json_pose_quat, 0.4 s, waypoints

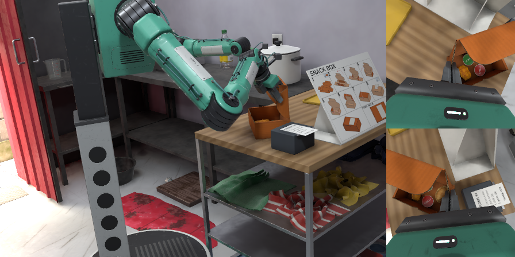R 581 -170 161, 55 13 -82, 26 -97 2, 2. L 643 63 161, 42 -40 -82, -71 -71 -1, 2. Base. Camera -141 -1699 629, 23 92 -32, 96 -27 -10
{"right": {"position": [0.581, -0.170, 0.161], "rotation": [0.029, -0.946, -0.127, -0.296], "gripper": 0.002}, "left": {"position": [0.643, 0.063, 0.161], "rotation": [0.110, 0.880, -0.367, 0.282], "gripper": 0.002}, "base": [0.000, 0.000, 0.000]}

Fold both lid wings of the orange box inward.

{"right": {"position": [0.577, -0.153, 0.160], "rotation": [-0.010, -0.949, 0.007, -0.316], "gripper": 0.000}, "left": {"position": [0.630, 0.050, 0.158], "rotation": [0.080, 0.918, -0.241, 0.305], "gripper": 0.000}}
